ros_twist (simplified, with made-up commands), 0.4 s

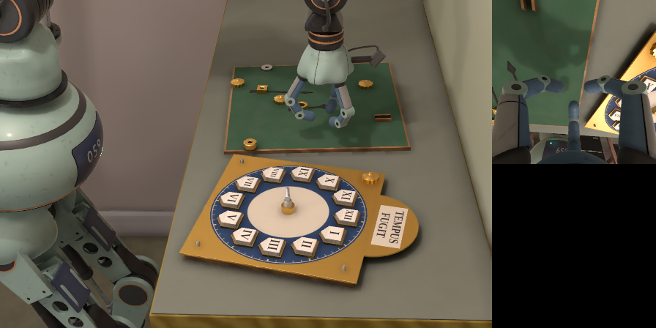R 515 14 57, -1 0 -100, -31 -95 0, 34, tips 0 -25 133, 22 13 133, -21 12 133. Base. Camera 597 -1147 781, -16 80 -57, 99 16 -5

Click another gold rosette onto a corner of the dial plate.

twist: {linear: {x: -0.137, y: 0.193, z: -0.010}, angular: {x: -0.02, y: 0.00, z: -0.71}}
gripper: {position: 0.034}
thumb: {thumb_x: 0.000, thumb_y: 0.000, thumb_z: 0.000}
index: {index_x: 0.000, index_y: 0.000, index_z: 0.000}
middle: {middle_x: 0.000, middle_y: 0.000, middle_z: 0.000}
cmd_vel: {linear: {x: 0.000, y: 0.000}, angular: {z: 0.000}}
